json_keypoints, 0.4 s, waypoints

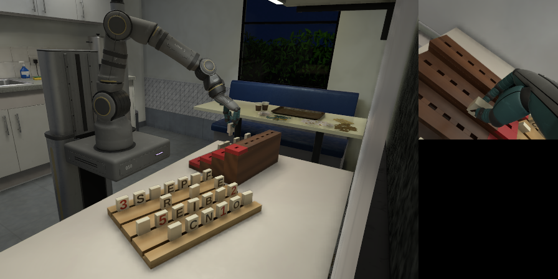R 426 228 1013, -2 18 -98, 98 -17 -5, 3, tips 12 28 104, 13 49 105, 6 38 52. Base. Camera 842 -627 1274, -48 81 -32, 85 52 4
{"arm": {"points": [428.2, 206.9, 1131.0, 414.5, 230.0, 1013.4, 437.1, 226.2, 1012.3], "thumb": [12.5, 28.2, 104.1], "index": [13.3, 49.3, 104.8], "middle": [5.8, 38.1, 52.3]}, "base": [0.0, 0.0, 0.000]}

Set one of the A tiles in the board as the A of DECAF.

{"arm": {"points": [414.4, 241.3, 1110.0, 409.7, 263.1, 991.7, 429.4, 259.7, 992.0], "thumb": [13.6, 35.0, 102.4], "index": [14.1, 43.5, 103.1], "middle": [5.8, 37.6, 52.9]}, "base": [-0.1, 0.1, 0.000]}
